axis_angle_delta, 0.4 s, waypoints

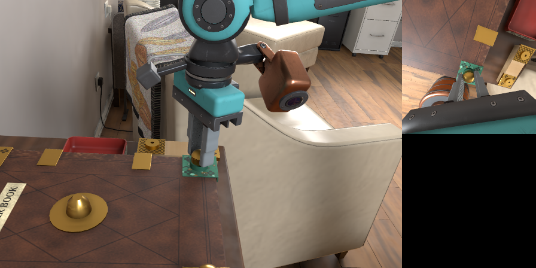R 673 -380 858, 0 0 -100, 11 -99 0, 24. Camera 912 36 1184, -42 -74 -52, -89 45 8

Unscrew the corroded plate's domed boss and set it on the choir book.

position: 0.0 0.1 0.0; rotation: 0.00 0.00 1.00 52.0; gripper: 0.0
